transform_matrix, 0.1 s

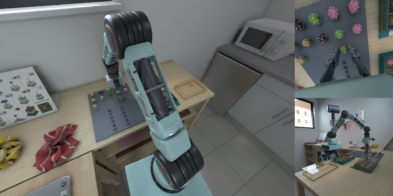R 560 105 43, 1 -1 -100, 10 -99 1, 34. Base. Camera -7 107 626, 62 -23 -75, -35 -93 0
matrix: 0.994 0.105 0.011 0.560 0.105 -0.994 -0.006 0.105 0.010 0.007 -1.000 0.043; gripper: 0.034
base: 0.000 0.000 0.000

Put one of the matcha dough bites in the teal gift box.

gripper: 0.026
